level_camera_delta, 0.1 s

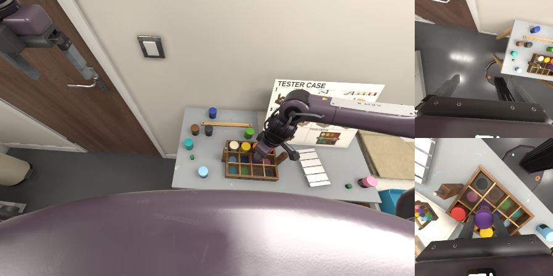R 222 624 259, 0 100 0, -76 0 -66, 40. L -333 256 301, 0 100 0, 100 0 0, 110. Base. Head 0 62. Camera 729, 0 88 47, 100 0 0

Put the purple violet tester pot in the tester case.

R500522498501500499490 L500500500 B500500500 E500500
